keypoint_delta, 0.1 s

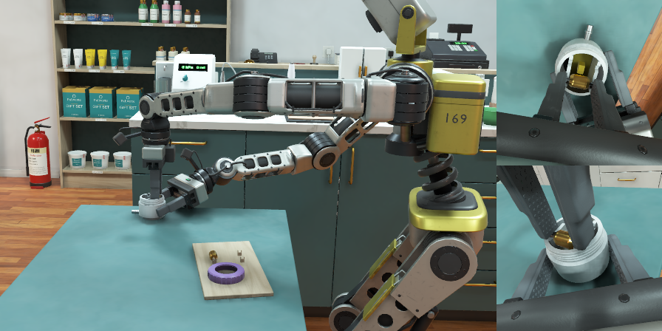R -217 469 1387, -78 31 -55, -58 0 82, 64. L -212 428 1383, 0 100 0, 0 0 100, 30. Base. Camera 493, 1 25 97, 100 -3 0

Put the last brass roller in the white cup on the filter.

R500500500494500508506500492 L500495500500501507500501493 B500500500
